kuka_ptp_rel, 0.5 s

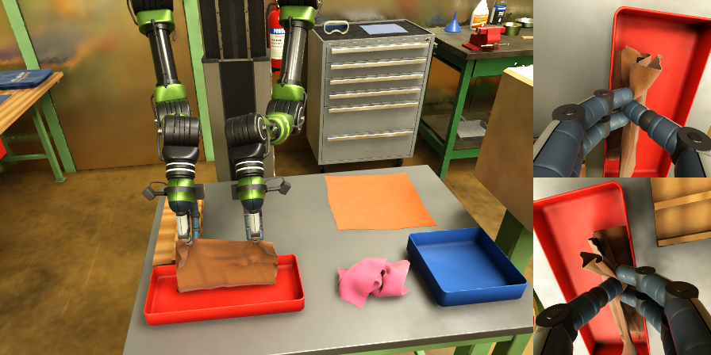R joints -18 29 85 -12 -70 -163, 690 -50 977, 9 1 -100, -100 -1 -9, 0, tips 0 -8 145, 12 3 146, -12 2 147. L joints -15 25 90 -17 -72 -159, 674 95 967, 9 1 -100, 99 12 9, 0, tips 0 10 144, 12 1 146, -12 0 145. Torso joints 658. Base. Camera 1353 162 1560, -84 -4 -54, -3 100 -4

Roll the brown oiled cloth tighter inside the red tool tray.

R: PTP_REL {A1 -0.55, A2 -3.64, A3 2.93, A4 -1.01, A5 -0.20, A6 0.95}
L: PTP_REL {A1 -0.79, A2 -2.89, A3 1.86, A4 -0.41, A5 0.19, A6 0.92}
